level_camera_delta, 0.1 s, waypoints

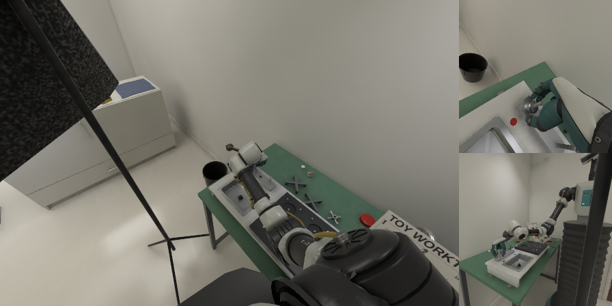R 114 660 578, 0 100 -1, 45 0 89, 36, tips 15 21 125, 24 72 125, 6 72 125, -10 40 66, -21 39 60. Base. Head -30 44. Camera 1568, 0 70 72, 100 0 0

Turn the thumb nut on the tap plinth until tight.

R500500501500500500500t500499499i500501500m500501500r500500499l500500500 B500500500 E501500
